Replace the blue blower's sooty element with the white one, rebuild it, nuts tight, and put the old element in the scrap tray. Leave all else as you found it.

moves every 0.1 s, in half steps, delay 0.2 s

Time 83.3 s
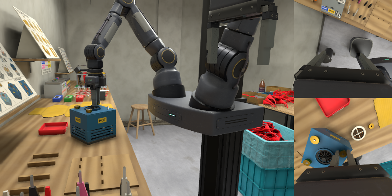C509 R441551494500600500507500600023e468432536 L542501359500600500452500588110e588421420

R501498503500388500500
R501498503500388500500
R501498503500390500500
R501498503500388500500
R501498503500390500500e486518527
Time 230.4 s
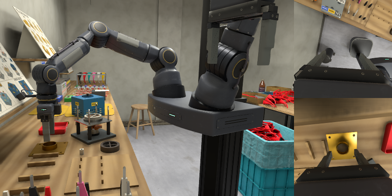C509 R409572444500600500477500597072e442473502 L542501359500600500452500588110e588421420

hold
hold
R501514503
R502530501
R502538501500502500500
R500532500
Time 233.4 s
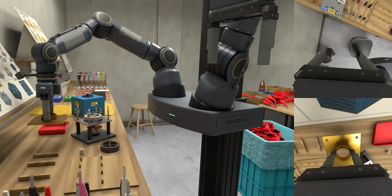C509 R410551444500600500478500597051e446461507 L542501359500600500452500588110e588421420

R565484573500464500500
R574494578500462500500
R576498579501462498500
R573498580501462498500e530466568
R570498576501464498500e532470565
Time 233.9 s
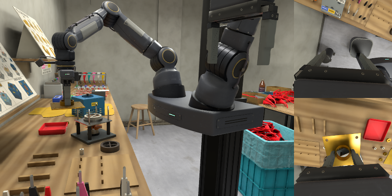C509 R424543459499600500453500588051e453446522 L542501359500600500452500588110e588421420

R563500567500468500500
R549500552500476500500
R529504532500486500500
R512506513501494498500
R503506503
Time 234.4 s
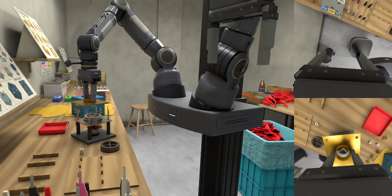C509 R440543477500600500429500571051e461438537 L542501359500600500452500588110e588421420

R502502501500500500500
hold
hold
hold
hold
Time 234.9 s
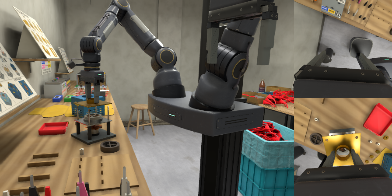C509 R441544478500600500427500569051e461438537 L542501359500600500452500588110e588421420

R499502502
R500506500
R500508500
R502510501
R501510503
R501510503
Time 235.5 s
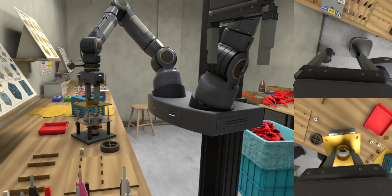C509 R441546478500600500427500569051e461439537 L542501359500600500452500588110e588421420

R501510503
R502510501
R502508501
R502508501
R501510503
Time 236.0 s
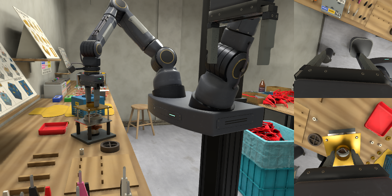C509 R441549478500600500427500569051e459440536 L542501359500600500452500588110e588421420

R501510503
R502510501
R502510501
R501512503
R501508503
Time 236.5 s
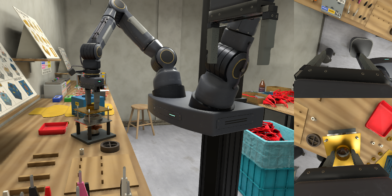C509 R441551478500600500427500569052e458441535 L542501359500600500452500588110e588421420

R502508501
R502510501
R502510501
R501508503
R501508503
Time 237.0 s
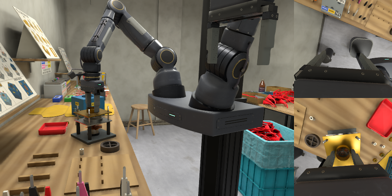C509 R441555478500600500427500569051e456443534 L542501359500600500452500588110e588421420

R501510503
R502508501
hold
R502498501
hold
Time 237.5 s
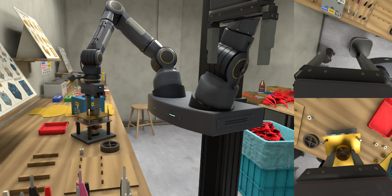C509 R441557478500600500428500569051e455444533 L542501359500600500452500588110e588421420

hold
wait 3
R500498500500500500519
hold
hold
hold
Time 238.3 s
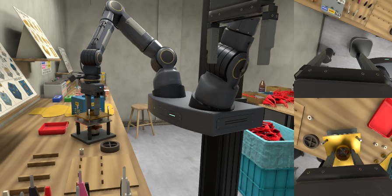C509 R441557478500600500428500569051e455444532 L542501359500600500452500588110e588421420

hold
hold
R501492503
R501474503
R501458503
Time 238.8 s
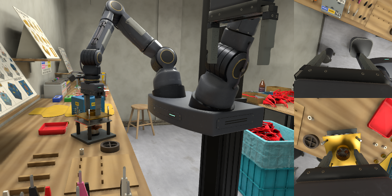C509 R441557478500600500428500569070e455444532 L542501359500600500452500588110e588421420

R501448503
R494450511
R476462530
R458478551500500500460
R443492569500500500460
